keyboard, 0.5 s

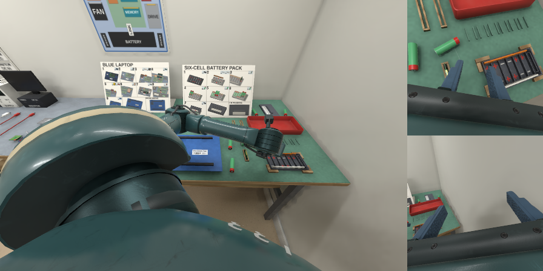R 479 55 -53, 53 11 84, 83 -28 -49, 110. L 244 412 380, 33 74 58, 87 0 -50, 44. Base. Head 53 42. Camera 490, 0 67 74, 100 0 0

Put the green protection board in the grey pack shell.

L> a44 r6 s10 q25
